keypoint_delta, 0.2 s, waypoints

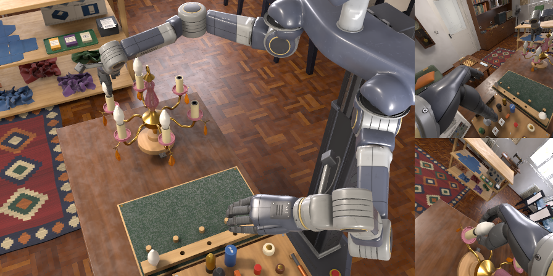R -343 976 1192, -2 100 0, -41 -1 91, 25, tips 14 26 124, 23 67 125, 6 66 125, -10 42 56, -22 42 51. L 112 785 538, -13 91 40, 98 16 -6, 96, tips 15 12 123, 21 -106 124, 4 -106 125, -13 -107 122, -28 -104 102. Base. Camera 1217, 0 72 70, 100 0 0

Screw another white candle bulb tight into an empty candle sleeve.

R499499498486499512512499493t501500500i500501500m500501500r500499501l501499500 L500501499500499501500499501 B500500500
